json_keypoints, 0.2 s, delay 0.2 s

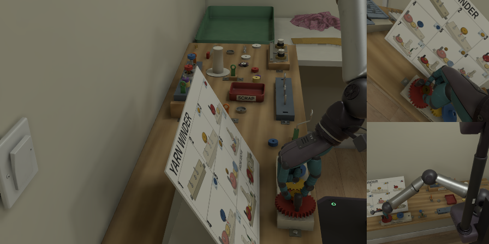R 320 624 58, 0 1 -100, 99 17 0, 10, tips 10 29 124, 18 64 125, 7 45 70, -10 42 62, -22 40 57. Base. Camera 407 1445 673, 15 -86 -48, -99 -15 -3
{"arm": {"points": [319.3, 623.1, 178.4, 305.0, 621.4, 58.4, 334.3, 626.5, 58.5], "thumb": [10.3, 29.5, 123.8], "index": [17.8, 63.8, 125.2], "middle": [6.5, 44.5, 70.4], "ring": [-9.7, 42.1, 61.9], "little": [-21.7, 40.5, 56.6]}, "base": [0.0, 0.0, 0.000]}

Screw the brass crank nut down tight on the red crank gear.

{"arm": {"points": [319.2, 623.3, 178.5, 301.2, 621.1, 58.4, 337.8, 627.3, 58.5], "thumb": [13.1, 24.0, 123.9], "index": [16.5, 69.0, 125.5], "middle": [6.5, 44.5, 70.0], "little": [-21.5, 40.5, 56.7]}, "base": [-0.1, 0.1, 0.000]}
